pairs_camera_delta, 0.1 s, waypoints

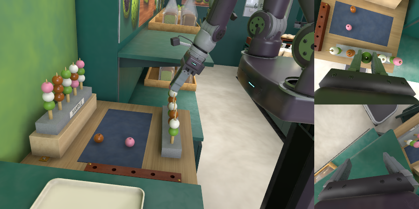R 244 -283 1111, -9 90 42, -50 32 -80, 94. L 63 -67 840, -52 77 37, 3 -42 91, 31. Base. Camera 450, 9 -90 -42

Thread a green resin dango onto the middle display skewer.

R: position x=+1 y=+0 z=+1 | L: position x=-1 y=+25 z=+13 rotation rx=-0.2 ry=-0.7 rz=-0.2 grip=-10 | base forward=+0 left=+0 turn_left=+0.0
